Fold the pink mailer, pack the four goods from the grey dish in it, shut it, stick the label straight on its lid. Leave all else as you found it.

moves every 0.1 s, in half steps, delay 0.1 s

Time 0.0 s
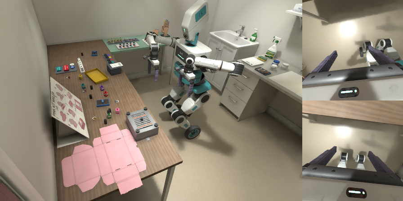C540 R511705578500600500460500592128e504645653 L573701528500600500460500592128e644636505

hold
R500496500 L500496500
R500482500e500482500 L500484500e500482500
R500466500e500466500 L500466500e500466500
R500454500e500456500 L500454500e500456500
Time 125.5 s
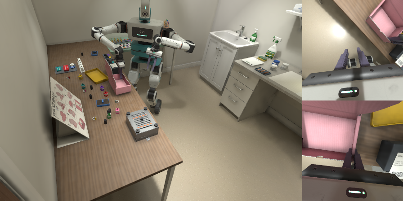C540 R438729606500600500455500589009e382642652 L505692589482598492404484522036e587647613

R500518500500500500523
R500512500
hold
hold
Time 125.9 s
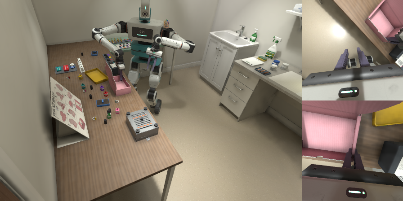C540 R438733606500600500455500589009e382644651 L505692589482598492404484522036e587647613

hold
hold
hold
hold
R503474501
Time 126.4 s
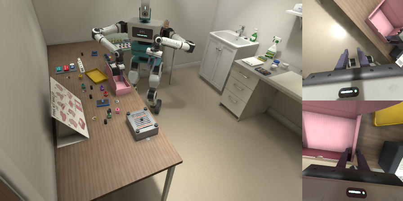C540 R438734606500600500455500589032e382644651 L505692589482598492404484522036e587647613

R503446503
R504420505
R501408513499502503523e491444514
R482422535498502505500
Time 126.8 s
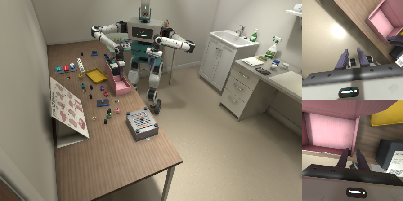C540 R438723607500600500454500589032e381639653 L505692589482598492404484522036e587647613

R460448561497502510540
R444470576496502510540
R436482582496502512540
R428488578496502512539
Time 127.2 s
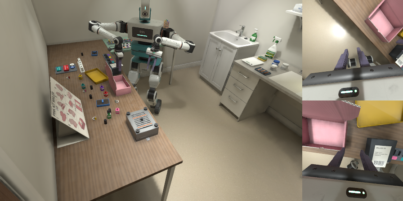C540 R431710618494600496456501590071e373630662 L505692589482598492404484522036e587647613

R420490569496502512540
R410494555497502510540
R402496541500500506537e459512596
R396498526501500504500e466516598
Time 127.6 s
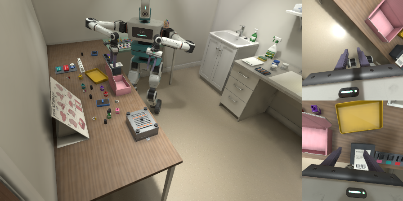C540 R413708633486599492457501590099e362631681 L505692589482598492404484522036e587647613

R394498516501502502500e476518591
R392500509
R392500504
R394500503
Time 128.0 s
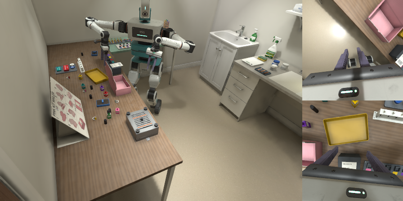C540 R390707637485599493458501591114e355635702 L505692589482598492404484522036e587647613

R394500503
R394500503499502503500
R394500503
R391500502
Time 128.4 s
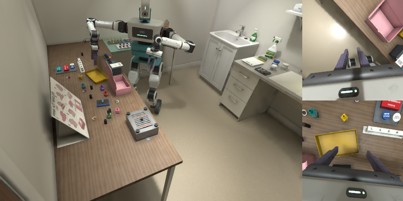C540 R366707637485599493458500591114e354640714 L505692589482598492404484522036e587647613

R391500502
R394500503
R396500503
R393498502501502502500
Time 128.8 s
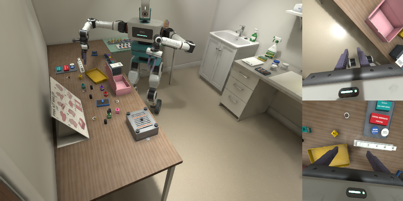C540 R343707638485599493458500591114e355642718 L505692589482598492404484522036e587647613

R393498502e502488482
R395500501
R395500501
R397508506
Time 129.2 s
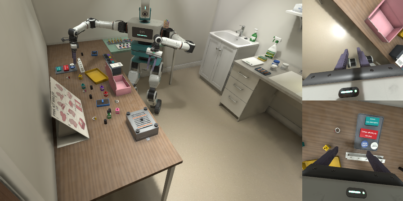C540 R319707639485599493459500591114e354640714 L505692589482598492404484522036e587647613

R404516512
R425534523
R448548531499502503500
R468550532
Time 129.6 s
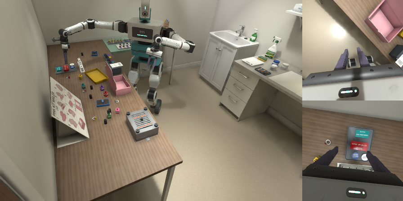C540 R299711642485599493459500591114e354640706 L505692589482598492404484522036e587647613

R481542527
R491524516
R498508505
hold
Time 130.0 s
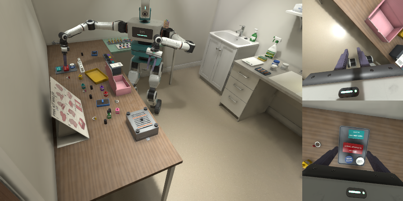C540 R294720648485599493460500592114e354643708 L505692589482598492404484522036e587647613

hold
hold
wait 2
R501500497
hold
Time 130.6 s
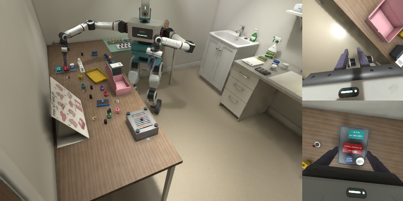C540 R294720648484599493460500592114e354643708 L505692589482598492404484522036e587647613

hold
hold
R496522501
R494542500
R494548500
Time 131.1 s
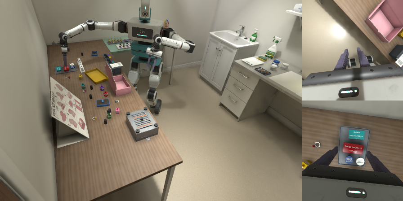C540 R294722648484598493460500592114e354643707 L505692589482598492404484522036e587647613

R496544500
R498538501
R500530500
R500518500
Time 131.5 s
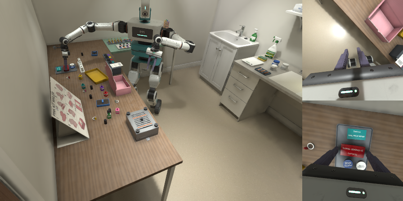C540 R293732648484599493460500592114e355646704 L505692589482598492404484522036e587647613

hold
hold
R500498500500500500497
hold
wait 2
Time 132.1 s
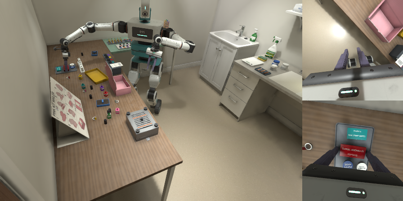C540 R293734648484599493460500592114e355647703 L505692589482598492404484522036e587647613

hold
R500500500500500500497
hold
R500500500500500500497
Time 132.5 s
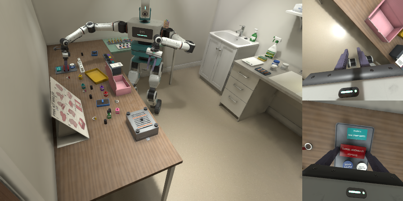C540 R293734648484599493460500592108e355647703 L505692589482598492404484522036e587647613

hold
R500500500500500500497
hold
R500500500500500500497
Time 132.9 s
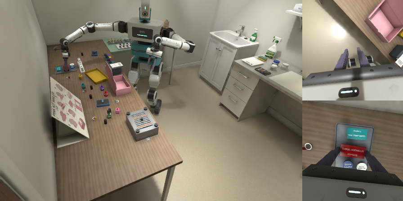C540 R293734648484599493460500592102e355647703 L505692589482598492404484522036e587647613

hold
R500500500500500500497
hold
R500500500500500500497
R500500500500500500497
R500500500500500500497
R500500500500500500497
R500500500500500500497
hold
R500498500500500500497
R500480500
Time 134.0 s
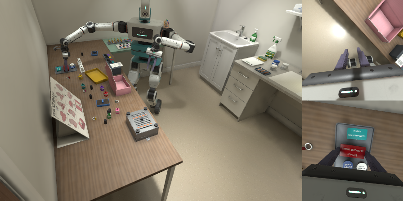C540 R293734648484599493460500592098e355647703 L505692589482598492404484522036e587647613

R500458500
R502434495e498474512 Le499500498
R507416491
R526410490
